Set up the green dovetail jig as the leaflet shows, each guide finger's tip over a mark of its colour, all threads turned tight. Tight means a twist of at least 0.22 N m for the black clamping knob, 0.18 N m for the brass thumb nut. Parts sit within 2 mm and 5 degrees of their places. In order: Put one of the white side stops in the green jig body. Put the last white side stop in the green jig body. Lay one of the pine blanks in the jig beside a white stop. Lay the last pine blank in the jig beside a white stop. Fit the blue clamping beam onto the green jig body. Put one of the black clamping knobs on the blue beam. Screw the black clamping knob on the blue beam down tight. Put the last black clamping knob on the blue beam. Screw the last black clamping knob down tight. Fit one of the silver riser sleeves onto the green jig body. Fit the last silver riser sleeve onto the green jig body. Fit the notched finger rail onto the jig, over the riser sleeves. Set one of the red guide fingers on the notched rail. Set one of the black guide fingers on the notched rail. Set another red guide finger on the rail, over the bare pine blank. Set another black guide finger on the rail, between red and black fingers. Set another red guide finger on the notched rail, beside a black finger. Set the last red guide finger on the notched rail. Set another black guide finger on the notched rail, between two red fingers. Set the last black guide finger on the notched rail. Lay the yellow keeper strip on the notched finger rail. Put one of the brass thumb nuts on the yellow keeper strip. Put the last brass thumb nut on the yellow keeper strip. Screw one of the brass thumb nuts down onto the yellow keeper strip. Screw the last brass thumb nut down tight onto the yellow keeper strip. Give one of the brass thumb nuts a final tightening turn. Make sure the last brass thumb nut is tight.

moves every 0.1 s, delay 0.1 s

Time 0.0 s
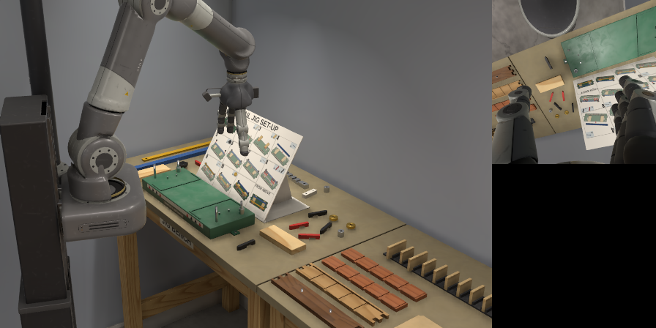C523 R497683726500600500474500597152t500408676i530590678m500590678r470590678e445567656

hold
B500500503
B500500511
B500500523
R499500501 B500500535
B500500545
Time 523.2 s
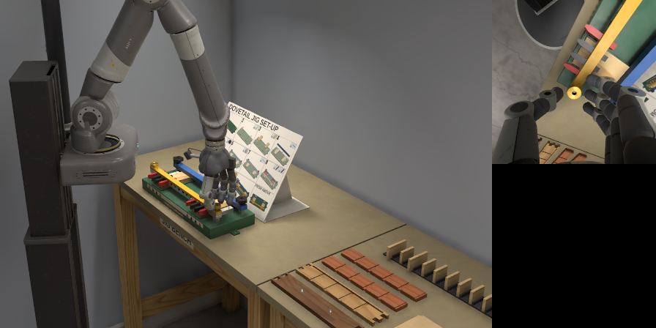C523 R481730716500600500534500594039t500468676i530530678m500530678r470530678e442571709

R500500500500448500500
R500500500500448500500
R500500499500448500500
R500502500500448500500
R500505500500452500500
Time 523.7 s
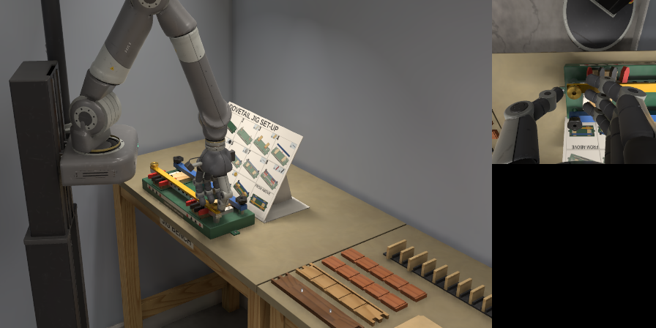C523 R481730716500600500438500578039t500468676i530530678m500530678r470530678e442572701

R500504500500470500500
hold
hold
Rt500504500i500496500m500495500r500495500
Rt500505500i500495500m500494500
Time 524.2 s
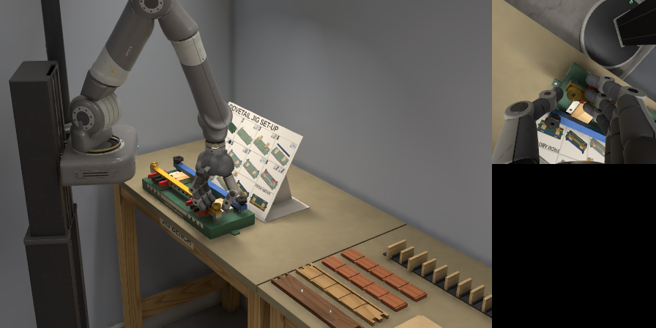C523 R481732716500600500409500542039t500468676i530530678m500530678r470530678e444573697

Rt500505500i500495500r500495500
Rt500505500i500495500m500494500r500495500
Rt500505500i500495500r500495500
Rt500503499i500499499m500498499r500498499
Rt500510496i500496498m500494497r500495498
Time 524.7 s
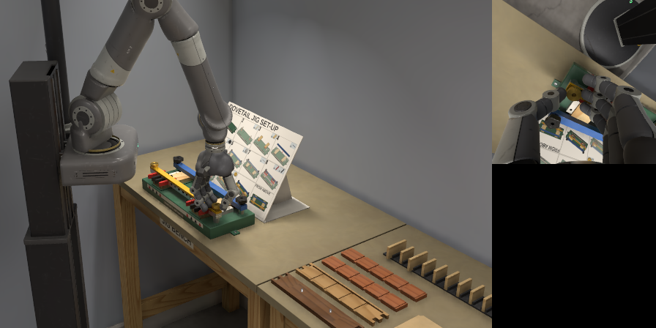C523 R481732716500600500409500542026t500474676i530523678m500523679r470522678e443573697

Rt500518493i500493497m500490496r500492497
R500500500500503500500i500493498m500489497
R499499501500522500500t500517494i500494499m500488497r500494499
R498499501500543500500t500515494m500486496
R498499501500551500500t500513495m500486496r500499500
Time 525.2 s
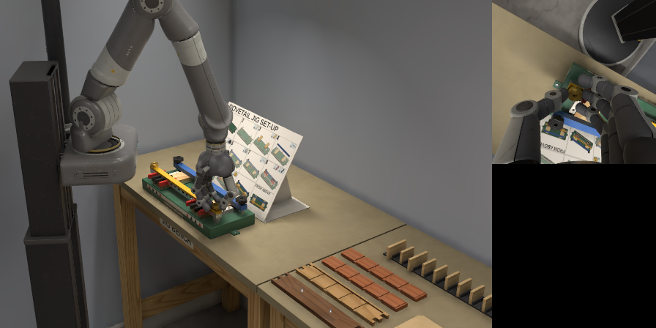C523 R482732715500600500417500555022t500479675i530515675m500524678r470514675e444573698

R499499501500553500500t500510496i500501500m500489497r500501500
R499499501500553500500t500508498i500502501m500491498r500503501
R500499502500553500500t500506498i500503501r500503501
R500499502500553500500t500506498i500503501r500503501
R500500501500553500500t500505498m500493498
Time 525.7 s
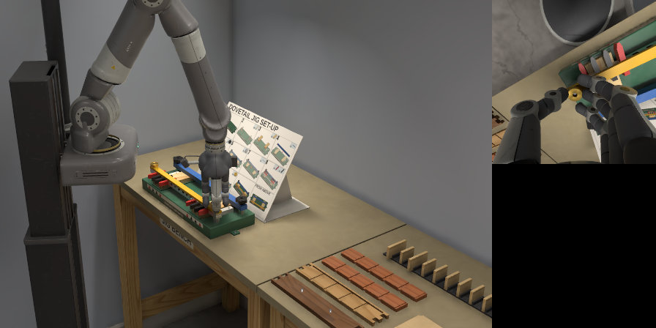C523 R481732715500600501501499600023t500478675i530515676m500524679r470515676e443572706

R501500501500553500500i500502501m500492498r500502501
R501499500499553500500
R501499500499552500500
R500500500500552500500e499500519
R500500500500552500500
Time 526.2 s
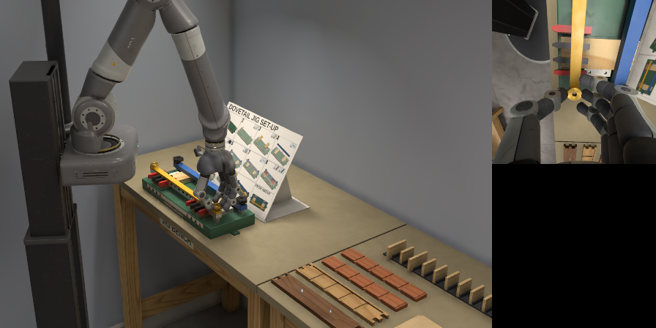C523 R481732716500600500586500551023t500477675i530518677m500523679r470517677e442572715

R500500500500552500500
R501499500500552500500
R501499500500552500500
R500500500500552500500
R500500500500552500500
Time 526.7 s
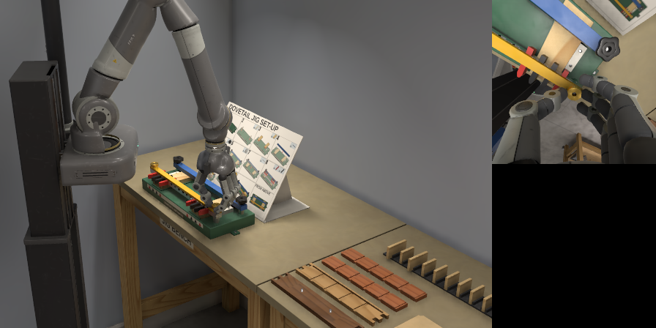C523 R481732716500600500588500453023t500476675i530518677m500523679r470517677e442572724

R500499499500552500500
R500499499499552500500
R500500499499552500500
R500500500500552500500
R500500499500552500500
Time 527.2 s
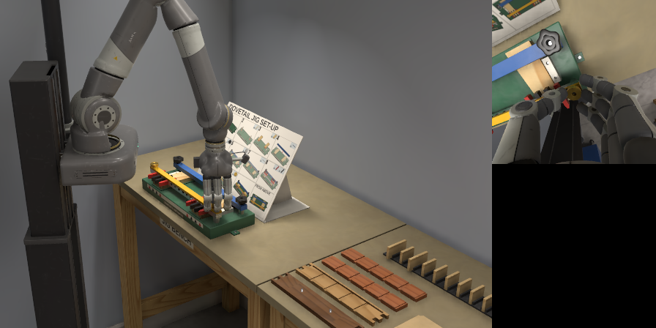C523 R481732716500600500507500400023t500476676i530518677m500522678r470517677e441574735

R500499499500552500500
R500499499500552500500
R500500499500552500500t500507498
R500500499500551500500
R500500499499548500500
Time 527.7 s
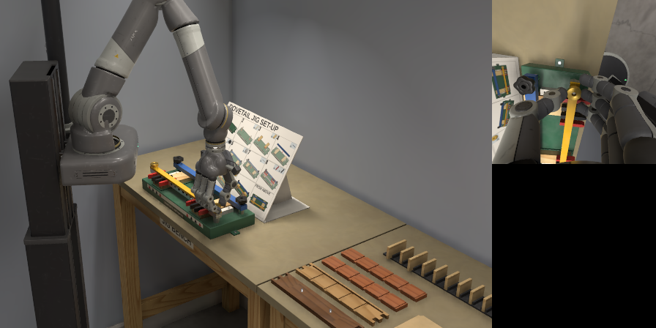C523 R481732716500600500419500442023t500476676i530518677m500522679r470517677e440579747

R499500499499530500500
hold
hold
hold
Rt500504499m500495498
